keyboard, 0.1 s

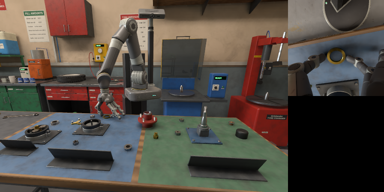R -277 395 912, 0 100 0, 94 0 -33, 62, tips 0 -43 168, 30 125 157, 0 42 170, -30 125 157. Base. Camera 1261, 0 26 96, 100 1 0

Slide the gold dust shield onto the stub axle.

-
